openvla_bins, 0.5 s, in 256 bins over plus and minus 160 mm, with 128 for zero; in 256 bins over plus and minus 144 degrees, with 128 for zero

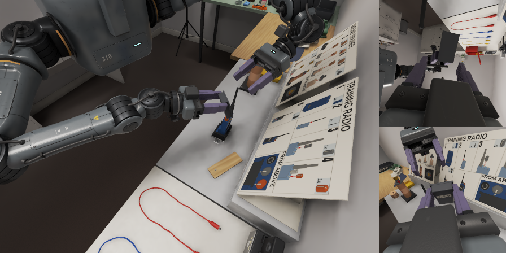R 92 -79 530, 97 -7 25, 21 79 -57, 43. L 172 -137 530, -74 63 23, 41 70 -59, 67. Base. Camera 673, 0 -60 -80

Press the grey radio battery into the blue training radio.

118 124 218 129 132 155 91 118 69 205 131 140 107 183 128 128 128
